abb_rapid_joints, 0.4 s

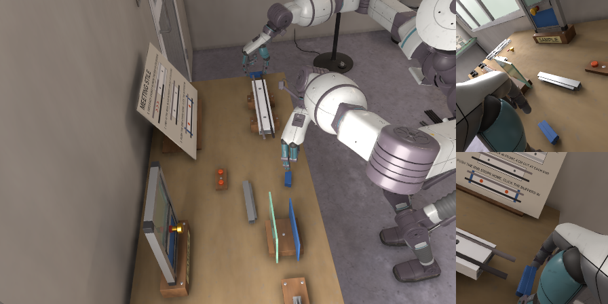R joints 96 84 -56 110 81 -57 32, 710 -461 53, 1 21 -98, 100 -1 1, 32, tips 22 22 153, 23 91 155, 9 56 79. L joints 151 32 -108 120 86 -107 145, 646 108 104, 0 0 -100, -46 -89 0, 48, tips 21 -11 153, 21 -104 155, 9 -54 93. Torso joints 290. Base. Camera 810 964 1024, 3 -70 -71, -99 5 -10
T_ROB_R: MoveAbsJ [96.4,83.6,-56.1,109.8,81.3,-57.1,31.6], vmax, fine, tool0;
T_ROB_R: g_MoveTo 31.6;
T_ROB_R: Set_thumb [21.8,21.5,153.2];
T_ROB_R: Set_index [22.6,91.2,154.6];
T_ROB_R: Set_middle [8.8,55.9,78.5];
T_ROB_L: MoveAbsJ [151.1,32.4,-107.7,120.4,85.8,-107.3,144.8], vmax, fine, tool0;
T_ROB_L: g_MoveTo 47.8;
T_ROB_L: Set_thumb [21.0,-11.2,153.2];
T_ROB_L: Set_index [21.4,-104.3,154.5];
T_ROB_L: Set_middle [9.0,-54.5,93.1];
Set_torso [289.8];
Set_base [0.0,0.0,0.0];

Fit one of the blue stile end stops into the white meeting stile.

T_ROB_R: MoveAbsJ [96.5,83.0,-55.9,110.7,80.2,-57.6,33.1], vmax, fine, tool0;
T_ROB_R: g_MoveTo 16.0;
T_ROB_R: Set_thumb [25.5,51.5,146.2];
T_ROB_R: Set_index [26.8,61.1,146.5];
T_ROB_L: g_MoveTo 47.9;
T_ROB_L: Set_thumb [21.1,-11.0,153.2];
T_ROB_L: Set_index [21.4,-104.8,154.7];
T_ROB_L: Set_middle [9.0,-54.5,93.2];
Set_base [-0.1,0.0,0.0];
